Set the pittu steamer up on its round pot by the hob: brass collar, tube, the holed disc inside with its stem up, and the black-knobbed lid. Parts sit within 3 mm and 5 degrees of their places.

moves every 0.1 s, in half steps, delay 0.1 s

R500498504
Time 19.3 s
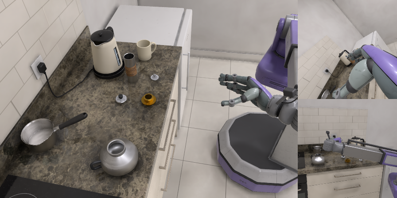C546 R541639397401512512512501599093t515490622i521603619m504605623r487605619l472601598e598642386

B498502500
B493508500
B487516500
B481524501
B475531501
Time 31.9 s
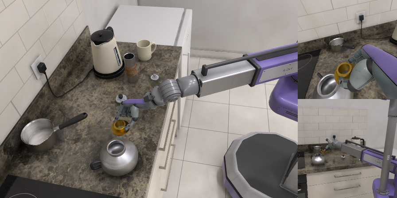C546 R454694412450567445426500567019t515521621i516577623m507533570r492528564l483531556e525665432

R502496504
hold
hold
hold
R499498492
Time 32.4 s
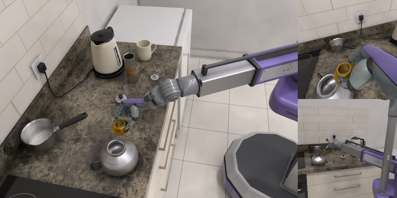C546 R454694412450567445426500567019t516521622i516577623m507533570r492528564l483531556e525665432

R499498482502500498500
R493498462506500496500
R490498447510500493500
R487500437511500491500
R488502443511500491500
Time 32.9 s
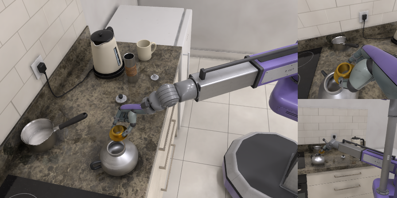C546 R453694404453571448426500567019t516521622i516577623m507533570r492528564l483531556e523663425

R489510455510500493500
R490516471508500493500t501513497
R495518484
R498514494
R498508496
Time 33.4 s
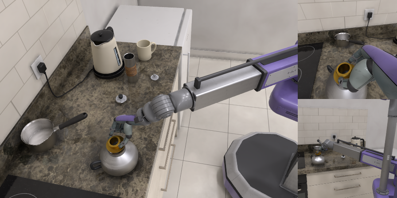C546 R450698396457577453426499567019t516521622i516577623m507533570r492528564l483531556e517663414

R496502496
R498500496496500504500
R500502500494500506500
R504506504489500511500
R504508506485500513500
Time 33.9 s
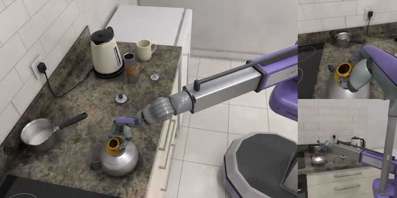C546 R449700395454573450426499567019t516521622i516577623m507533570r492528564l483531556e518667414

R507510508485500513500
R507508508487500511500
R506506506
R504504506496500504500
hold
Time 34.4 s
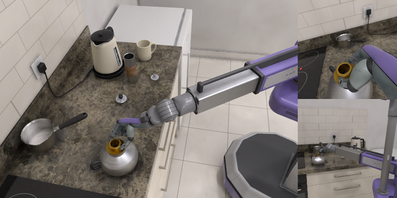C546 R450702396448565444426499567019t516521622i516577623m507533570r492528564l483531556e521673418

Rt500513497
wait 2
Rt499506499i500494500r500500499
Rt501500500i499500500r500500501
Rt500499500i500501500r499500500
Rr500500499
Rt500499500i501501500r500500499
R502498500i500501500
Rt500496500i500504500
Ri500502500
